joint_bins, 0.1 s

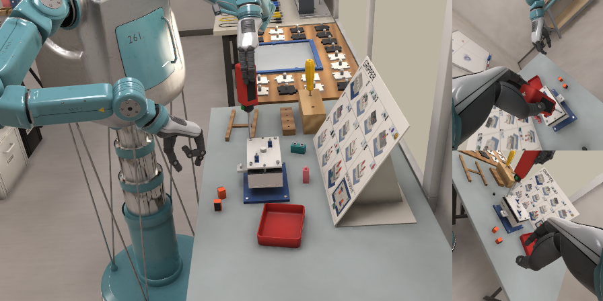R joints 44 68 -56 115 79 -49 -16, 410 -248 992, 0 0 -100, 57 82 0, 17, tips 15 24 124, 15 69 125, 7 44 74. L joints 55 27 -49 118 58 -86 11, 413 39 1097, 0 0 -100, -52 85 -1, 35, tips 29 -22 124, 21 -75 126, 6 -68 124. Torso joints 411. Base. Camera 1039 -1012 1599, -49 71 -51, 85 52 -9

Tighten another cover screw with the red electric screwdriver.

128 128 128 128 128 128 128 47 128 128 128 128 128 128 128 128 128 129 127 128 132 122 124 140 54 128 128 128 128 128 128 128 128 128 128 128 128 128
